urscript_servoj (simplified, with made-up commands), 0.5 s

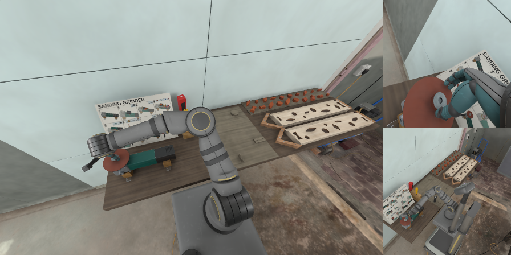R joints -1 55 81 96 89 -67 -104, 384 407 148, 0 0 -100, 90 44 0, 50, tips 4 6 104, 18 68 106, 3 68 105. Torso joints 586. Base. Camera 14 138 674, 63 -17 -76, -27 -96 0
servoj([-0.0229, 0.9526, 1.4196, 1.6761, 1.5486, -1.1637, -1.8135])
rq_move(97)
set_thumb([0.004, 0.006, 0.104])
set_index([0.018, 0.068, 0.106])
set_middle([0.003, 0.068, 0.105])
set_torso([0.586])
set_base([0.000, 0.000, 0.0000])

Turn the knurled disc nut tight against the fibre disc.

servoj([-0.0928, 0.9974, 1.3785, 1.5515, 1.5415, -1.1461, -1.8900])
rq_move(107)
set_thumb([0.017, 0.010, 0.105])
set_index([0.018, 0.069, 0.106])
set_base([0.000, 0.000, 0.0004])
